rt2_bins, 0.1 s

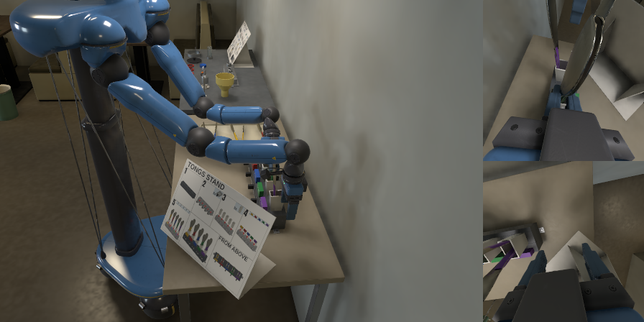R 692 -351 217, 0 0 -100, 25 -97 0, 71. L 633 -111 196, 18 -75 -64, -97 -25 2, 15. Base. Camera 623 -1194 992, -9 81 -58, 99 14 4

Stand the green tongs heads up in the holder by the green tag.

0 128 128 128 128 128 128 62 128 128 128 127 127 127 117 128 128 128
